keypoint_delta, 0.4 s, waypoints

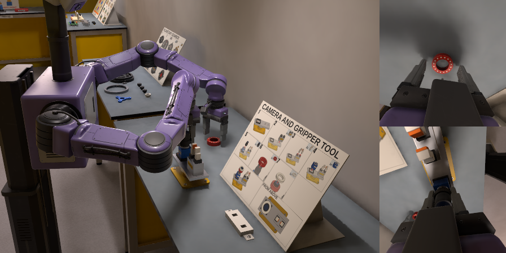R -10 607 1265, 0 100 0, -97 0 -26, 39. L 110 684 1488, 0 100 0, 71 0 -70, 80. Base. Camera 723, 0 40 92, 100 -1 0

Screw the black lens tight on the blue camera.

R499500500487500452515500548 L499500500 B500500500
